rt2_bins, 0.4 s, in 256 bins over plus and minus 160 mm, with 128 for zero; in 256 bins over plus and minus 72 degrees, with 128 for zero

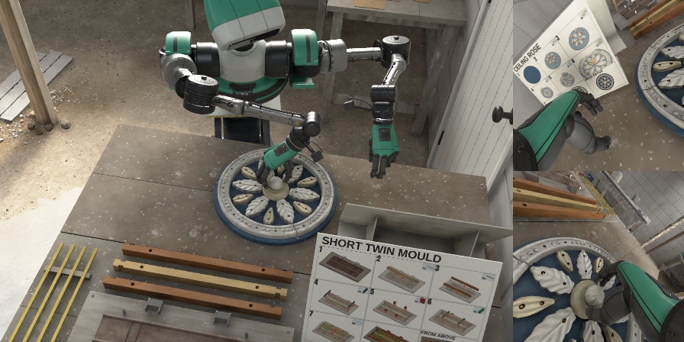R 476 89 66, 0 0 -100, 21 -98 0, 49, tips 15 15 124, 24 79 125, 7 79 125, -10 40 65, -21 39 59. L 470 381 112, -1 -1 -100, -100 0 1, 49, tips 15 -14 125, 24 -79 125, 6 -79 125, -10 -40 66, -21 -40 59. Base. Camera 1579 -47 1309, -68 5 -73, 5 100 1

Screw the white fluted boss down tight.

0 128 127 128 128 128 194 125 128 128 128 128 128 128 128 128 128 128 128 128 128 128 128 128 128 128 128 128 128 123 128 128 128 128 128 128 128 128 128 128 128 128 128 128 128 128 128 128
